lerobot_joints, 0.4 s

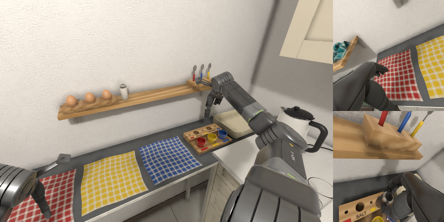R joints -5 77 31 73 49 -77 45, 354 -765 202, 13 6 -99, 38 -93 0, 25, tips 15 25 124, 24 65 125, 6 65 125, -10 42 56, -22 41 51. L joints 53 4 -49 95 15 -102 51, 512 -17 135, 0 0 -100, -100 0 0, 96, tips 15 12 123, 21 -106 124, 4 -106 125, -13 -107 122, -28 -104 102. Torso joints 387. Base. Head -49 30. Camera 51 -73 602, 57 -65 -50, -75 -66 0
{"right_j1.pos": -5.0, "right_j2.pos": 77.1, "right_j3.pos": 30.5, "right_j4.pos": 73.0, "right_j5.pos": 49.5, "right_j6.pos": -77.3, "right_j7.pos": 44.7, "right_grip.pos": 26, "right_thumb_x.pos": 15.4, "right_thumb_y.pos": 25.1, "right_thumb_z.pos": 123.9, "right_index_x.pos": 24.2, "right_index_y.pos": 65.4, "right_index_z.pos": 125.3, "right_middle_x.pos": 6.2, "right_middle_y.pos": 65.2, "right_middle_z.pos": 124.9, "right_ring_x.pos": -10.5, "right_ring_y.pos": 42.0, "right_ring_z.pos": 56.3, "right_little_x.pos": -21.8, "right_little_y.pos": 41.4, "right_little_z.pos": 51.1, "left_j1.pos": 52.8, "left_j2.pos": 3.8, "left_j3.pos": -48.9, "left_j4.pos": 94.9, "left_j5.pos": 14.7, "left_j6.pos": -102.3, "left_j7.pos": 50.6, "left_grip.pos": 100, "left_thumb_x.pos": 15.0, "left_thumb_y.pos": 12.0, "left_thumb_z.pos": 123.1, "left_index_x.pos": 21.1, "left_index_y.pos": -105.6, "left_index_z.pos": 124.2, "left_middle_x.pos": 4.0, "left_middle_y.pos": -106.2, "left_middle_z.pos": 125.3, "left_ring_x.pos": -12.6, "left_ring_y.pos": -106.9, "left_ring_z.pos": 121.5, "left_little_x.pos": -28.1, "left_little_y.pos": -104.4, "left_little_z.pos": 102.2, "t1.pos": 386.7, "forward.pos": 0.0, "left.pos": 0.0, "turn_left.pos": 0.0, "pan.pos": -48.7, "tilt.pos": 29.8}

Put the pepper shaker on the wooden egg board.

{"right_j1.pos": 8.8, "right_j2.pos": 78.2, "right_j3.pos": 7.9, "right_j4.pos": 55.3, "right_j5.pos": 55.7, "right_j6.pos": -61.7, "right_j7.pos": 37.8, "right_grip.pos": 11, "right_thumb_x.pos": 16.2, "right_thumb_y.pos": 35.7, "right_thumb_z.pos": 121.6, "right_index_x.pos": 23.4, "right_index_y.pos": 59.6, "right_index_z.pos": 123.9, "right_middle_x.pos": 6.0, "right_middle_y.pos": 59.6, "right_middle_z.pos": 123.0, "right_ring_x.pos": -10.2, "right_ring_y.pos": 41.9, "right_ring_z.pos": 56.2, "right_little_x.pos": -21.2, "right_little_y.pos": 40.9, "right_little_z.pos": 51.4, "left_j1.pos": 52.8, "left_j2.pos": 3.8, "left_j3.pos": -48.8, "left_j4.pos": 94.9, "left_j5.pos": 14.7, "left_j6.pos": -102.3, "left_j7.pos": 50.6, "left_grip.pos": 100, "left_thumb_x.pos": 15.0, "left_thumb_y.pos": 11.9, "left_thumb_z.pos": 123.1, "left_index_x.pos": 21.1, "left_index_y.pos": -105.6, "left_index_z.pos": 124.2, "left_middle_x.pos": 4.0, "left_middle_y.pos": -106.2, "left_middle_z.pos": 125.3, "left_ring_x.pos": -12.6, "left_ring_y.pos": -106.9, "left_ring_z.pos": 121.5, "left_little_x.pos": -28.1, "left_little_y.pos": -104.4, "left_little_z.pos": 102.2, "t1.pos": 386.8, "forward.pos": 0.0, "left.pos": 0.0, "turn_left.pos": 0.0, "pan.pos": -48.7, "tilt.pos": 29.8}
